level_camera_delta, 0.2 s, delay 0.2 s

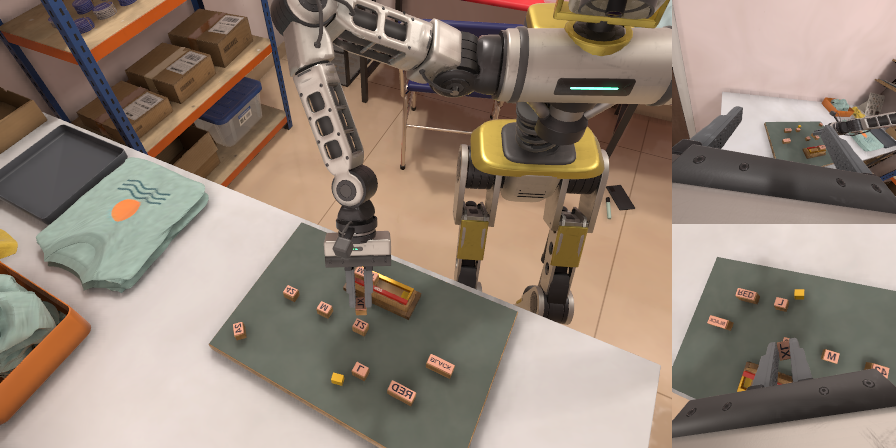R -17 714 392, -1 84 -54, -100 0 3, 17. L 458 392 366, -80 24 -55, -58 -13 80, 110. Base. Camera 831, -7 78 62, 100 8 0

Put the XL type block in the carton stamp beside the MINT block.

R531500538500420500483 L500500500 B500500500
